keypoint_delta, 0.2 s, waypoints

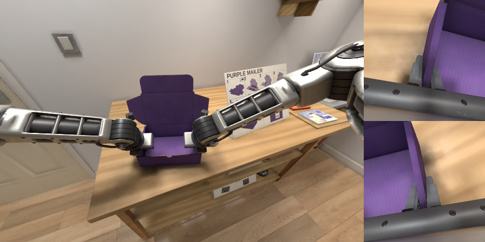R 62 396 342, -1 87 50, 100 -2 5, 9. L -158 402 335, -2 87 49, 100 -1 7, 9. Base. Head -8 38. Camera 424, 0 62 79, 100 0 0

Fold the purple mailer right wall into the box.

R502501501499500500490501500 L500506499493498504502498503 B500500500 E501500
